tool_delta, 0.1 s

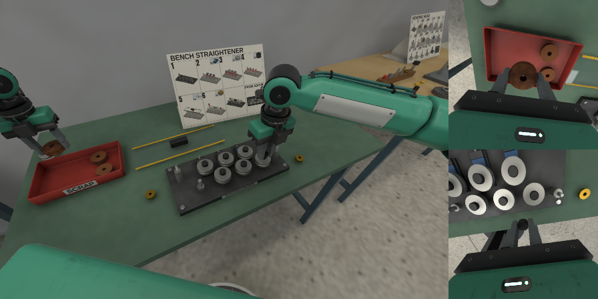R 120 393 361, -1 100 0, 90 0 43, 20. L -518 395 388, 1 100 0, 91 -1 42, 53. Camera 525, 0 72 69, 100 0 0

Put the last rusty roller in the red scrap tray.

R500500500500500500488 L521472529501500500487
